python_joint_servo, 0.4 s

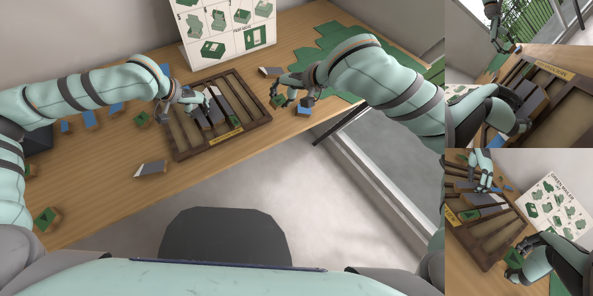R joints 61 63 -38 120 87 -85 55, 523 -155 877, 1 0 -100, 83 56 0, 29, tips 13 19 104, 21 61 105, 5 61 105. L joints 71 64 -58 119 89 -61 26, 492 100 837, 4 -1 -100, -49 87 -2, 21, tips 14 -23 104, 21 -57 105, 5 -57 105. Torso joints 153. Base. Camera 192 3 1240, 41 3 -91, 5 -100 -1
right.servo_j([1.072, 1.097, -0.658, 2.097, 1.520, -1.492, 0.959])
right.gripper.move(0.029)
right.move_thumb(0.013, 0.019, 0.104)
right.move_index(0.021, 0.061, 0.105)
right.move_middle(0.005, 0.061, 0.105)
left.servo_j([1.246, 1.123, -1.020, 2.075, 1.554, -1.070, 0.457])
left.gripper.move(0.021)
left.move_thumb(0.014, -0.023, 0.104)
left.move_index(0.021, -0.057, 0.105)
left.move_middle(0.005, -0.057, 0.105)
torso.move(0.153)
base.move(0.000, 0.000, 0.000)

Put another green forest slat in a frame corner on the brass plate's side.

right.gripper.move(0.014)
right.move_thumb(0.015, 0.035, 0.100)
right.move_index(0.020, 0.053, 0.103)
right.move_middle(0.005, 0.052, 0.102)
left.servo_j([1.263, 1.115, -1.029, 2.055, 1.574, -1.090, 0.453])
left.gripper.move(0.027)
left.move_thumb(0.014, -0.019, 0.104)
left.move_index(0.021, -0.059, 0.105)
left.move_middle(0.005, -0.059, 0.105)
